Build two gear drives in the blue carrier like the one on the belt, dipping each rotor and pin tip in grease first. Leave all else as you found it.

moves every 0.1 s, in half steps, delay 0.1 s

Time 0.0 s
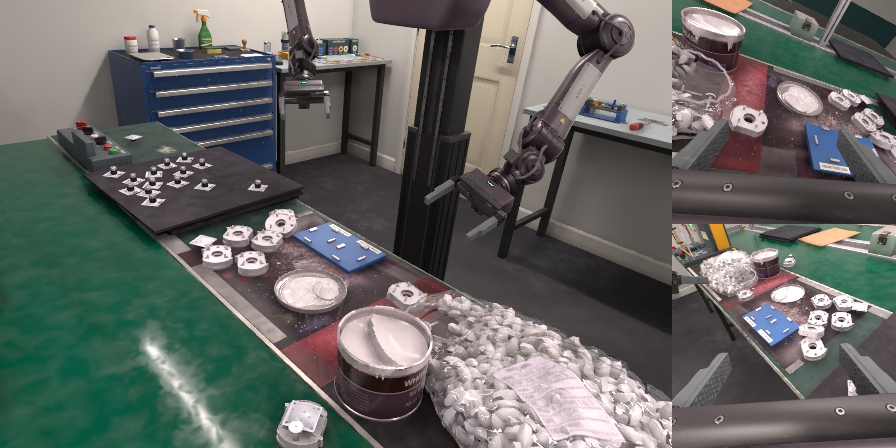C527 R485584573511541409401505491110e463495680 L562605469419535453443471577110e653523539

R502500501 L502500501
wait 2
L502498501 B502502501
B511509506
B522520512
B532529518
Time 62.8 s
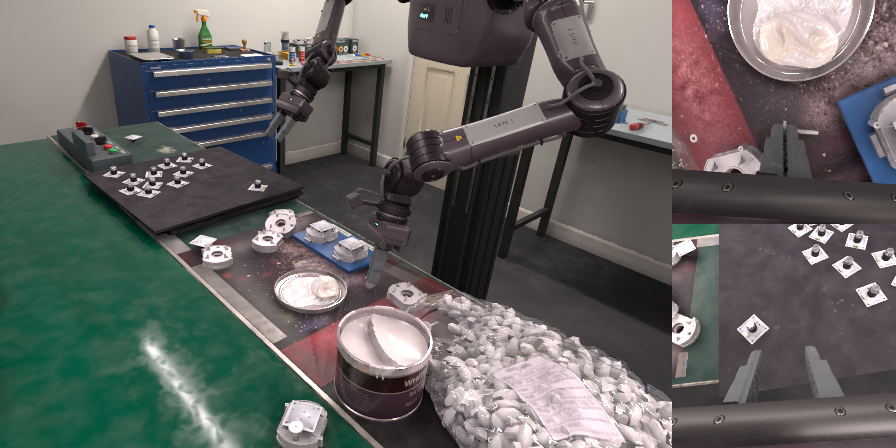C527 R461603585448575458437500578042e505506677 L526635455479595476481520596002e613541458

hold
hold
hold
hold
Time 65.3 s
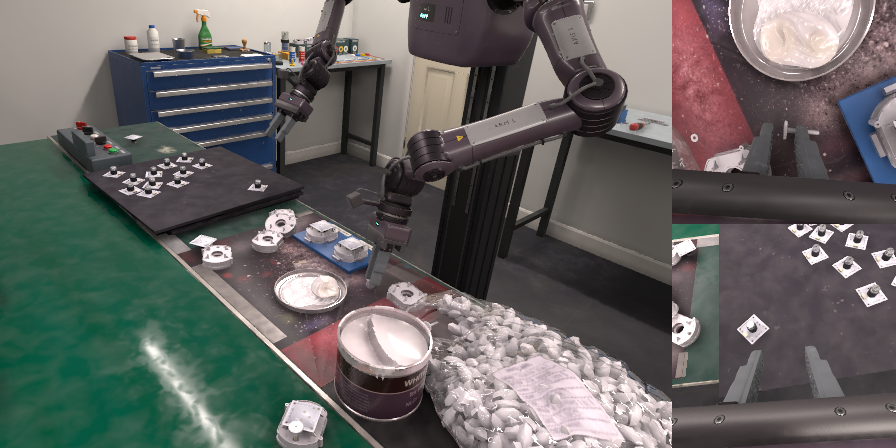C527 R461603585448575458437500578042e505506677 L526635455478595476481520596022e613541458

hold
hold
hold
hold
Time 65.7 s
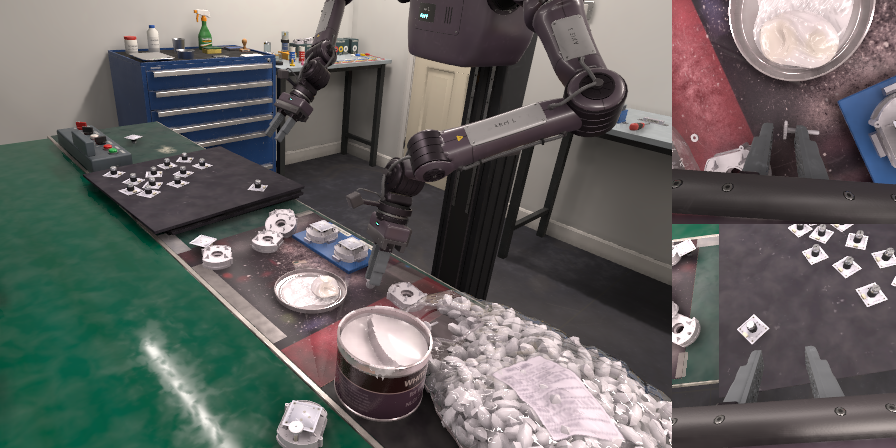C527 R461603585448575458437500578042e505506677 L526635455478595476481520596022e613541458

hold
hold
hold
hold
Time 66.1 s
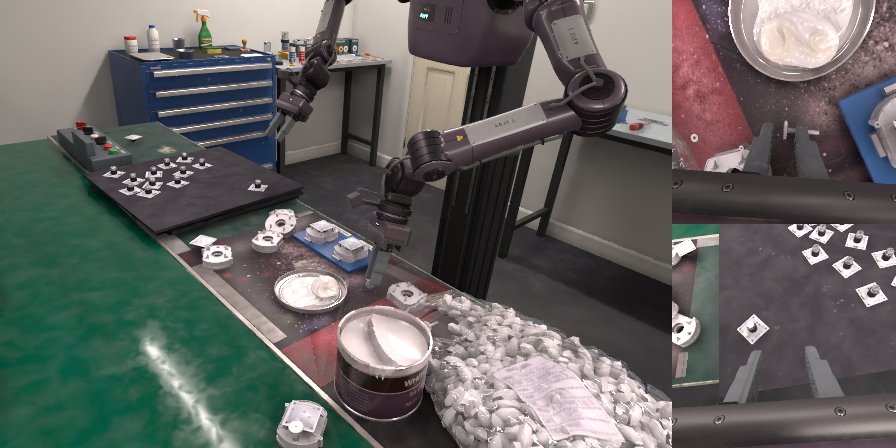C527 R461603585448575458437500578042e505506677 L526635455478595476481520596022e613541458

hold
hold
hold
hold
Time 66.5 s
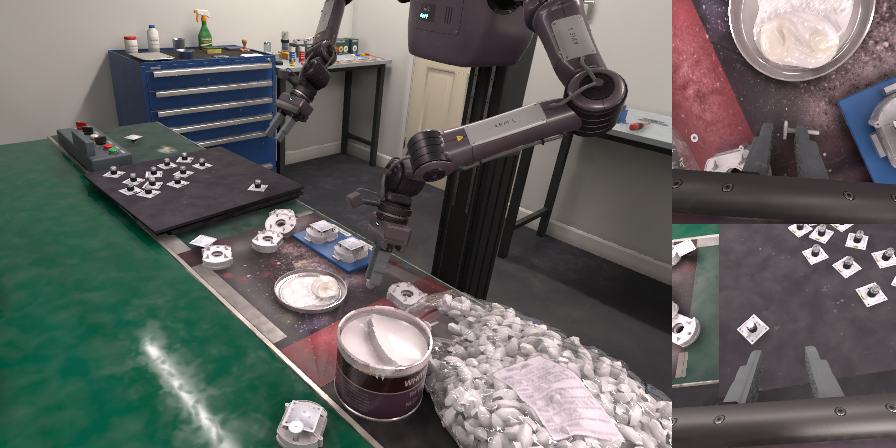C527 R461603585448575458437500578042e505506677 L526635455478595476481520596022e613541458

hold
hold
hold
hold
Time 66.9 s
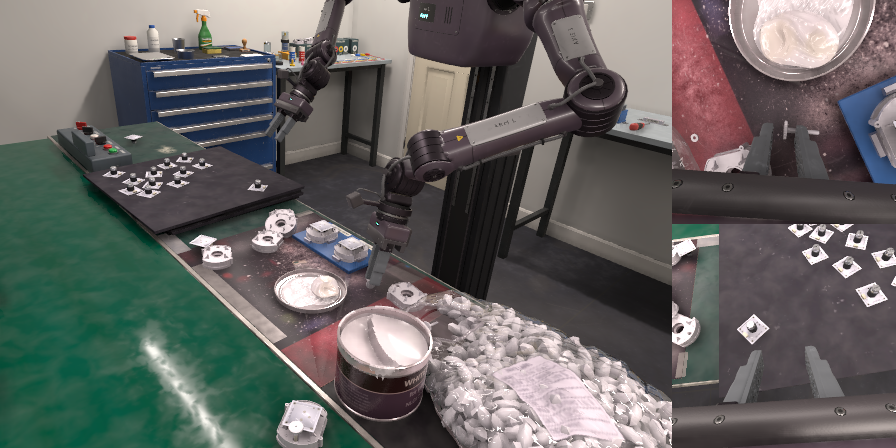C527 R461603585448575458437500578042e505506677 L526635455478595476481520596022e613541458

L500480500507490501500
L501464498514476502504
L501470498524452505500
L501486498534430503500
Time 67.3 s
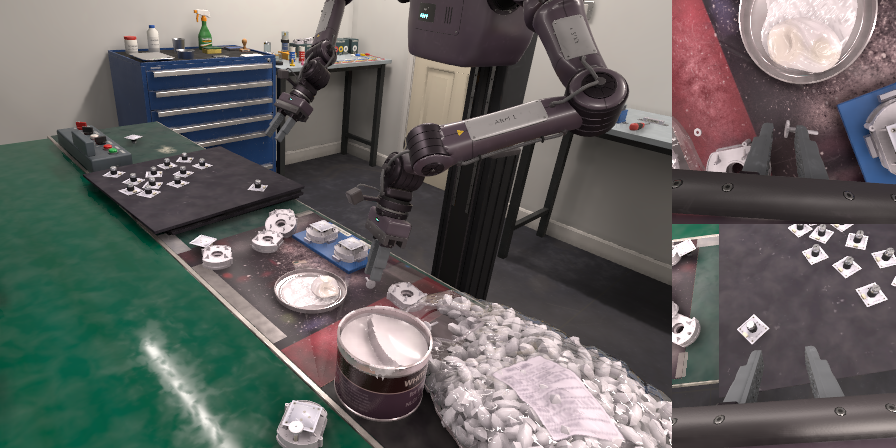C527 R461603585448575458437500578042e505506677 L526631455480596480468513594022e613541458

L501494496537418500500e476532521
L501496496537416498500
L503498497537418495500
L503496497535418491500
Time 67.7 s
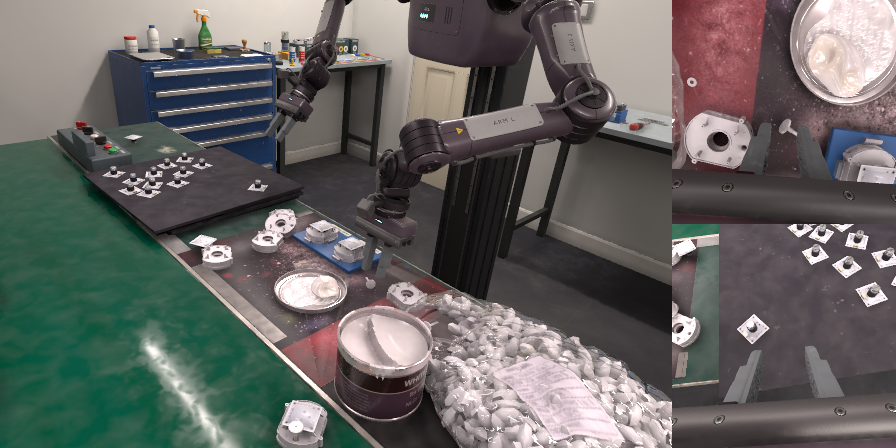C527 R461603585448575458437500578042e505506677 L526629454487599498419491558026e608547462

L503496497532416485500e453498496
L501498498529418483500e451478481
L501502496523432483500e456474480
L503508497516450485500e464482487
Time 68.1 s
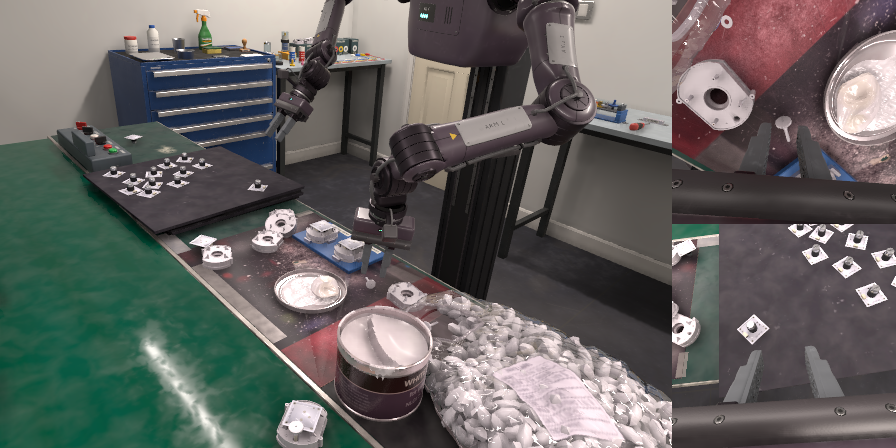C527 R461603585448574458437500578042e505506677 L526629453494599516400494499026e599545460

L503506500508474491500e477490493
L503502500503492497500
hold
hold
